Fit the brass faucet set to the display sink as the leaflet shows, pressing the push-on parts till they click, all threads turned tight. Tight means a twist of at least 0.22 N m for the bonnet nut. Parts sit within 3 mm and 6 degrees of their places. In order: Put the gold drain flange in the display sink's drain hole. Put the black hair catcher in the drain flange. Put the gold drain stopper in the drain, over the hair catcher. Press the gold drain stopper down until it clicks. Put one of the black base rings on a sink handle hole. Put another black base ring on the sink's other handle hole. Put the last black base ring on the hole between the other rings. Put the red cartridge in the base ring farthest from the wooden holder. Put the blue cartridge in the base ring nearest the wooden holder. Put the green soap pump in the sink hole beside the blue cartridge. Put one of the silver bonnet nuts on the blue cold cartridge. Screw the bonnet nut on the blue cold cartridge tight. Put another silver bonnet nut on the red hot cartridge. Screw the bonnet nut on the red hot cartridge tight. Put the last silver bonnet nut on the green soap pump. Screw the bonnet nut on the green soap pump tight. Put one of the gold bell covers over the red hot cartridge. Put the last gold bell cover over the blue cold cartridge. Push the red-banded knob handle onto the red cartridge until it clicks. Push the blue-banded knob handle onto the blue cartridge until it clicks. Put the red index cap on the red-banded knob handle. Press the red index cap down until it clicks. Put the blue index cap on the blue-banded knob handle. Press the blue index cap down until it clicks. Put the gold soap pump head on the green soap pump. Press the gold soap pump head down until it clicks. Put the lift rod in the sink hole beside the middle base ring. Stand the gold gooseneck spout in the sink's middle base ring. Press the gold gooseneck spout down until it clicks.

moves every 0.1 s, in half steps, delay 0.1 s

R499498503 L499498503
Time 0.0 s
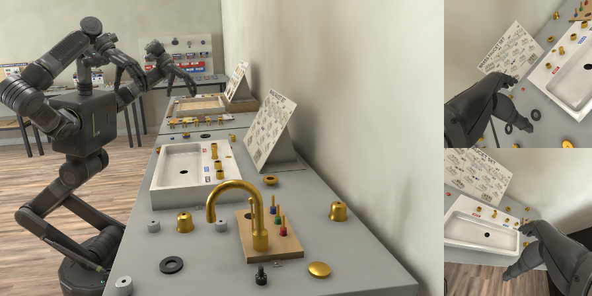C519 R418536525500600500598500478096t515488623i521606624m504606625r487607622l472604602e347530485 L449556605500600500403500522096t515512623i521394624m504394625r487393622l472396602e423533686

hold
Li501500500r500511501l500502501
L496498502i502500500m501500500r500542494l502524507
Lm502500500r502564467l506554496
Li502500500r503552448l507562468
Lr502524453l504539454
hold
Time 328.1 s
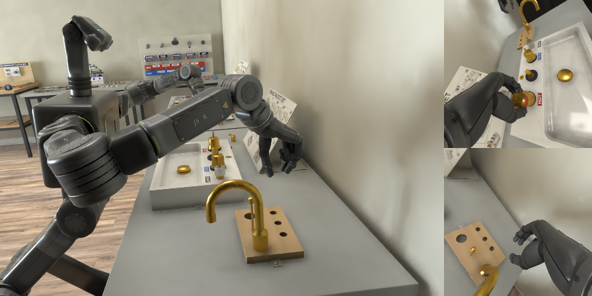C519 R527573419500600500588499548027t515526625i524568626m506568625r490541566l479539560e442545367 L478580567500600499443501582032t515478624i525431625m506430625r490458556l478458551e404556627

L522504481
L510508490
L503508496
L499506498
hold
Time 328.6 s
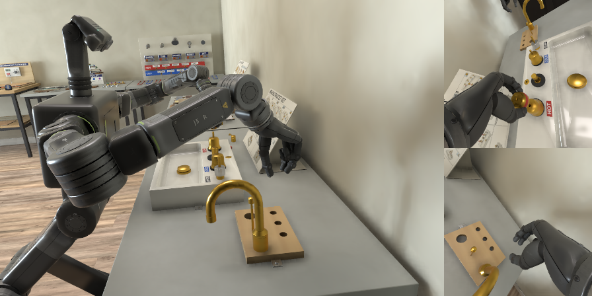C519 R526573419501600500588499548027t515526625i524568626m506568625r490541566l479539560e442545367 L484581562501600499443501582032t515478624i525431625m506430625r490458556l478458551e412558625

hold
hold
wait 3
L494496501
hold
hold
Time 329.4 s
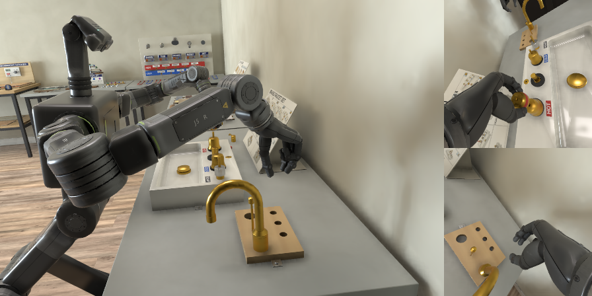C519 R527573419500600500588499548027t515526625i524568626m506568625r490541566l479539560e442545367 L484582562501600499443501582032t515478624i525431625m506430625r490458556l478458551e411558625

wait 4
L498500501
L498504501
L499506503
L499506503
L499506503
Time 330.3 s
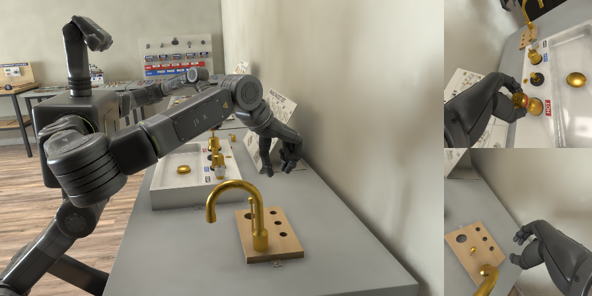C519 R527573419500600500588499548027t515526625i524568626m506568625r490541566l479539560e442545367 L484583562501600499443501582032t515478624i525431625m506430625r490458556l478458551e411558625

L498504501
L497502499
L496502500
L496506500
L497508499
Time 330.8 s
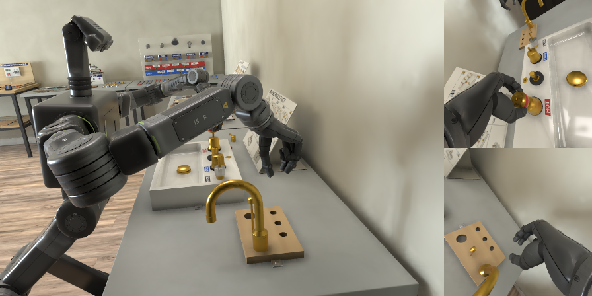C519 R527573419500600500588499548027t515526625i524568626m506568625r490541566l479539560e442545367 L484585563501600499443501582032t515478624i525431625m506430625r490458556l478458551e410558625

L497508499
L498508501
L498508501
L497508499
L497510499
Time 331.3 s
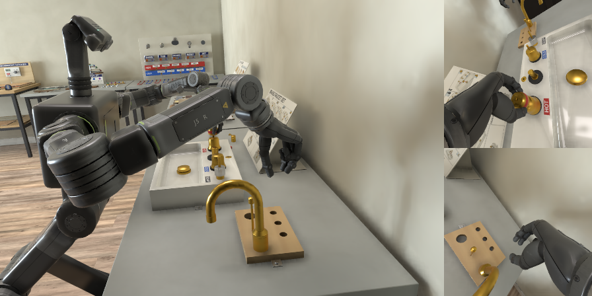C519 R527573419500600501588499548027t515526625i524568626m506568625r490541566l479539560e442545367 L484588563501600499443501582032t515478624i525431625m506430625r490458556l478458551e409559625

L497510499
L497506499
hold
L498500501
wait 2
Lt505456480i496523492m499523490r500499500
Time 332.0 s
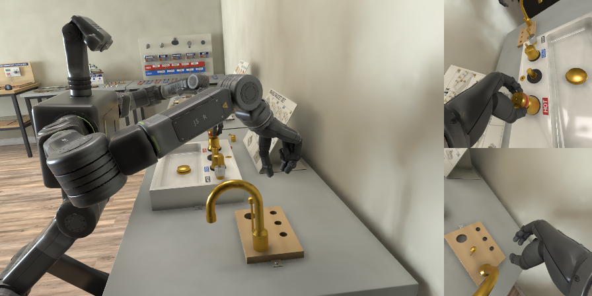C519 R526573419501600501588499548027t515526625i524568626m506568625r490541566l479539560e442545367 L484590562501600499443501582032t515478624i525431625m506430625r490458556l478458551e409560625

L497498499t507449474i496527490m499526487
L497502499t507448472i496529489m499528486
L500506500
L498510501
L497514499t509447471m494527487
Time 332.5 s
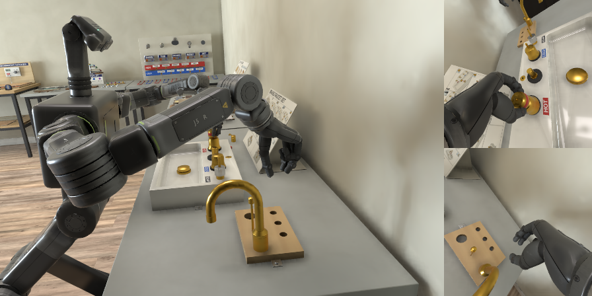C519 R526573419501600501588499548027t515526625i524568626m506568625r490541566l479539560e442545367 L484590562501600499443501582031t513478624i527434625m512430625r490457556l478458551e409560625

L498518501
L498522501
L498526501t514447472i493525490
L499528503t512447472i493524490m493527488
hold
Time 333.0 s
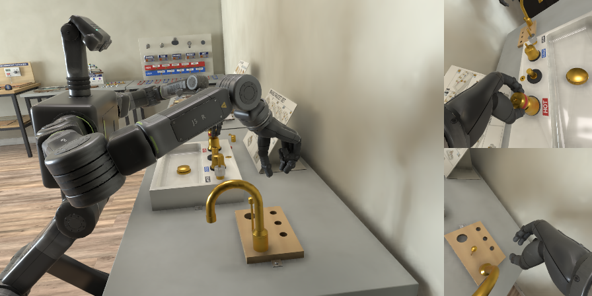C519 R526573419501600501588499548027t515526625i524568626m506568625r490541566l479539560e442545367 L484590562502600499443502582030t509478624i527435625m512430624r490457556l478458551e409560626

hold
L500530504
L500532504
L500536504
L502536504
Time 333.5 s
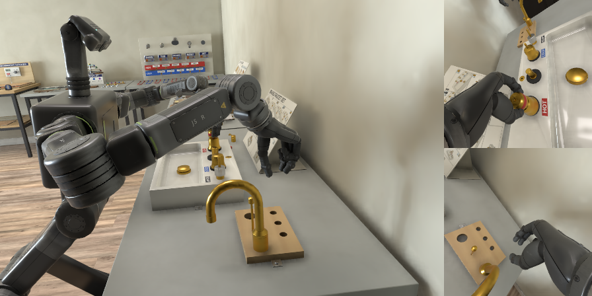C519 R526573419501600501588499548027t515526625i524568626m506568625r490541566l479539560e442545367 L483591562503600499443502582030t507477624i525435624m512430624r490457556l478458551e408560626

hold
L503530505
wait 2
L501516502501502502500t507470491i498513496m496514496
L498502501500500500500t500499500i500501500m500501500
L498500501t500501500i500499500m500499500
Lt500501500i500498500m501499500
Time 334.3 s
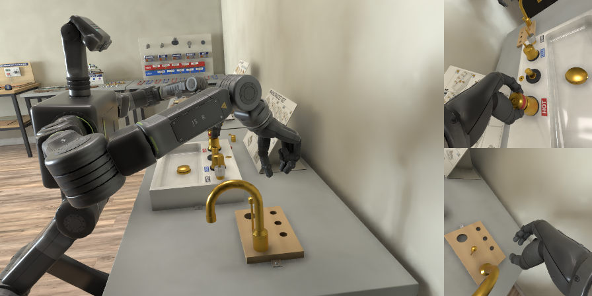C519 R526573419501600501588499548027t515526625i524568626m506568625r490541566l479539560e442545367 L483592562503600499443503582031t507479624i525435624m511430624r490457556l478458551e408560626

Lt500501500i500498500m501498500
Lt500501500i500497500m501498500
Lt504507500i499490501m499492500r500501502l500501503
Lt506505500i499489500m498492500r500502506
Lt506503500i499493500m496496500r500501505l501502506
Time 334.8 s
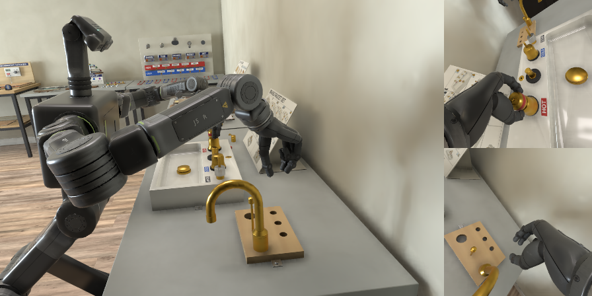C519 R526573419501600501588499548027t515526625i524568626m506568625r490541566l479539560e442545367 L483592562503600499443502582040t507482624i525430625m513426625r490457557l478458551e408560626

L499494498t504499500i499498500m496501500r500501503l500501503
L497478499t503498501m496502501r500500502l500500503
L497456499r500500502l500500502
L498438501t501499500r500500502
L496434509500498500500i500499500r500500502
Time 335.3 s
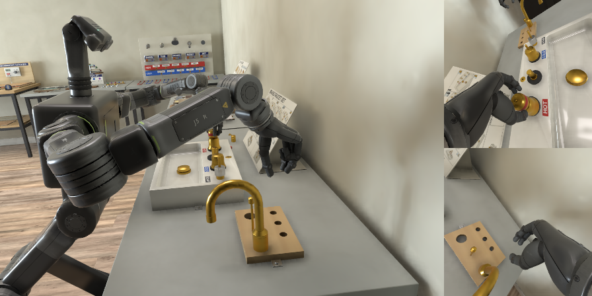C519 R526573419501600500588499548027t515526625i524568626m506568625r490541566l479539560e442545367 L483588562503600499443503582047t514485625i524423625m507422625r490459563l478460557e408559626

L485440535500492500500r500500502l500500501
L473452567500488500500
L461474592500488500500r500501501
L457500601501488502500r500501501l501501501
L458518603501486502500
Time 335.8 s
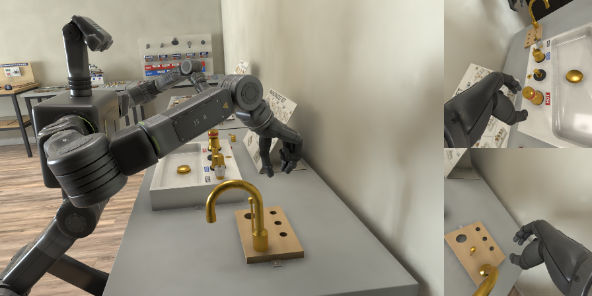C519 R526573419500600501588499548027t515526625i524568626m506568625r490541566l479539560e442545367 L479575574503600499437503578047t515484624i524422625m507422626r490459565l478460559e400556628

L460526602501486502500
L461530599500486500500
L461530599500486500500
L459530600501486502500
L461530599501488502500e445488491
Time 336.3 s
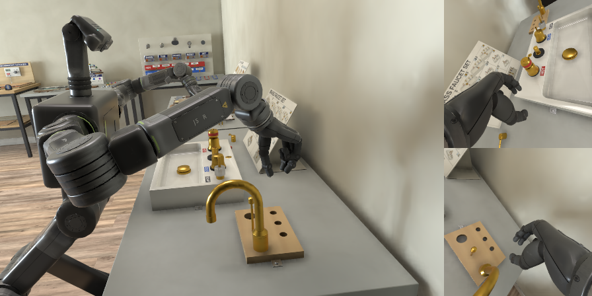C519 R526573419501600501588499548027t515526625i524568626m506568625r490541566l479539560e442545367 L468581600502600499428502569047t515484624i524422625m507422626r490460566l479461559e378551628

L461530599500488500500e454494491
L462530598500486500500
L461530599501486502500
L461530596501486502500
L461530599501486502500
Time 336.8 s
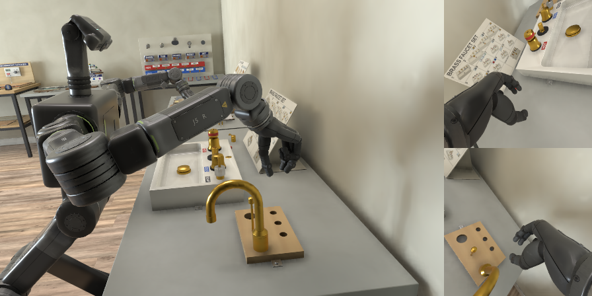C519 R526573420501600501588499548027t515526625i524568626m506568625r490541566l479539560e442545367 L458590627502600499420502560047t515484624i524422625m507422626r490460566l479461559e366548626

L462530598501486502500
L461532596501488502500
L463534595501488502500
L464536593500488500500
L468538583502488499500
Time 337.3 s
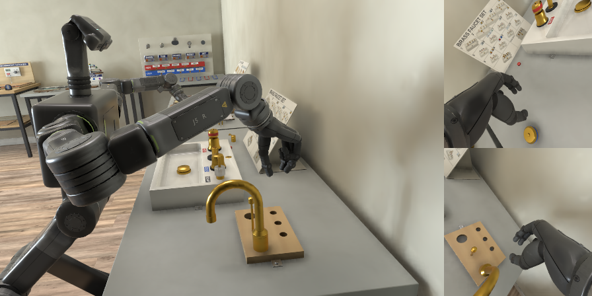C519 R526573420501600500588499548027t515526625i524568626m506568625r490541566l479539560e442545367 L448598653501600499413501550047t515484624i524422625m507422626r490460566l479461559e365548626

L473536563503490501500
L484530541503492501500
L491520521
L496514509500498500500
L499510503500498500500
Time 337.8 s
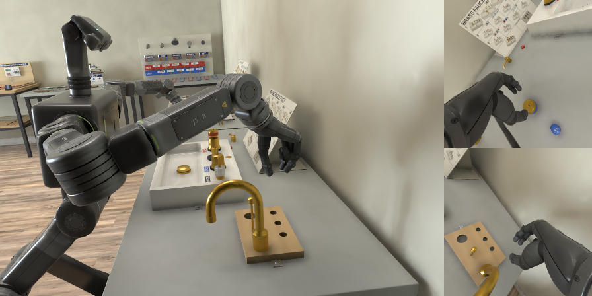C519 R526573420501600500588499548027t515526625i524568626m506568625r490541566l479539560e442545367 L442607668501600500410501543047t515484624i524422625m507422626r490460566l479461559e369550627

L500506500
hold
hold
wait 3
L503498496
hold
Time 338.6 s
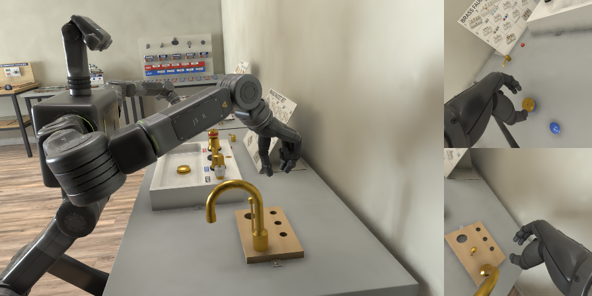C519 R526573420501600500588499548027t515526625i524568626m506568625r490541566l479539560e442545367 L442609668501600499409501542047t515484624i524422625m507422626r490460566l479461559e370550627

hold
hold
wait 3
L501512502
L501528502
L501540502501500502500
